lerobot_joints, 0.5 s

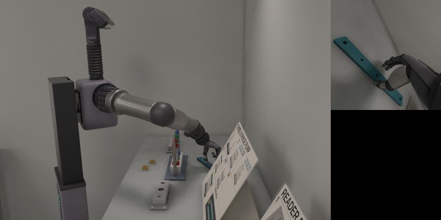R joints 81 68 73 110 -140 -47 69, 502 -234 39, 0 0 -100, 100 -5 0, 39, tips 12 13 104, 20 65 105, 5 65 105, -8 34 55. Torso joints 808. Base. Camera -242 -1506 604, 37 90 -21, 92 -39 -4
{"j1.pos": 81.4, "j2.pos": 68.4, "j3.pos": 72.6, "j4.pos": 110.3, "j5.pos": -139.8, "j6.pos": -47.3, "j7.pos": 68.6, "grip.pos": 49, "thumb_x.pos": 12.3, "thumb_y.pos": 13.5, "thumb_z.pos": 104.2, "index_x.pos": 20.0, "index_y.pos": 65.5, "index_z.pos": 105.4, "middle_x.pos": 5.4, "middle_y.pos": 65.4, "middle_z.pos": 105.4, "ring_x.pos": -8.2, "ring_y.pos": 34.0, "ring_z.pos": 55.5, "t1.pos": 808.1, "forward.pos": 0.0, "left.pos": 0.0, "turn_left.pos": 0.0}

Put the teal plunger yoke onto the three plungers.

{"j1.pos": 80.2, "j2.pos": 67.7, "j3.pos": 72.3, "j4.pos": 109.2, "j5.pos": -141.4, "j6.pos": -46.3, "j7.pos": 69.8, "grip.pos": 49, "thumb_x.pos": 12.4, "thumb_y.pos": 13.2, "thumb_z.pos": 104.2, "index_x.pos": 20.0, "index_y.pos": 65.5, "index_z.pos": 105.4, "middle_x.pos": 5.3, "middle_y.pos": 65.5, "middle_z.pos": 105.3, "ring_x.pos": -8.2, "ring_y.pos": 34.0, "ring_z.pos": 55.0, "t1.pos": 808.1, "forward.pos": 0.0, "left.pos": 0.3, "turn_left.pos": 0.0}
